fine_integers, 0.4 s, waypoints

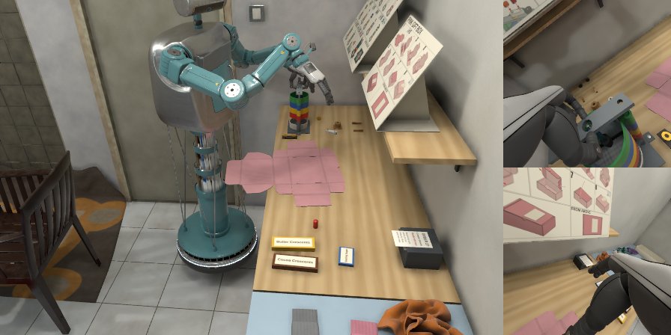R 612 -133 406, 22 21 -95, 72 -70 2, 96, tips 15 -17 120, 21 110 123, 4 111 122. L 378 378 217, 3 -14 -99, -96 -28 1, 15, tips 17 -26 107, 18 -66 108, 6 -45 62. Base. Camera 935 -1541 988, -35 78 -53, 92 38 -5
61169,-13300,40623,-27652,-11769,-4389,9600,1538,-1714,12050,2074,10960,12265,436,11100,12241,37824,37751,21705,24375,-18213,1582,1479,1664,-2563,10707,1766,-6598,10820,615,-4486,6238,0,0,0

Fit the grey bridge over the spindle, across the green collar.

61138,-13229,40629,-27623,-11680,-4596,9600,1485,-1796,11950,2110,11057,12097,442,11104,12236,37826,37752,20781,24373,-18214,1585,8,1655,-3453,10310,1941,-5482,10346,617,-4491,6233,1,9,5
